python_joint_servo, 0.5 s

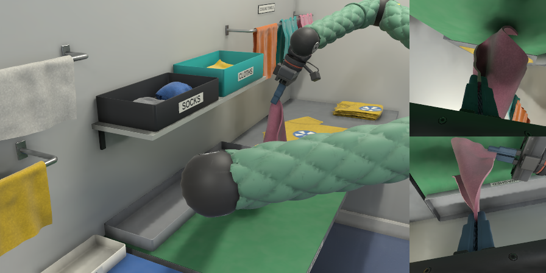R joints 117 50 -108 130 82 -73 77, 655 -145 316, 39 7 -92, -8 100 4, 3. L joints 83 39 -108 110 -16 29 82, 628 -75 113, -25 -92 -31, 97 -26 0, 3. Torso joints 651. Base. Camera 207 1148 684, 45 -82 -34, -88 -48 -1
right.servo_j([2.035, 0.867, -1.888, 2.270, 1.431, -1.268, 1.350])
right.gripper.move(0.003)
left.servo_j([1.448, 0.684, -1.890, 1.919, -0.278, 0.513, 1.423])
left.gripper.move(0.003)
torso.move(0.651)
base.move(0.000, 0.000, 0.000)

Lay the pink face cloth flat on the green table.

right.servo_j([2.020, 0.880, -1.873, 2.259, 1.500, -1.272, 1.504])
left.servo_j([1.469, 0.777, -1.923, 2.091, -0.260, 0.159, 1.480])
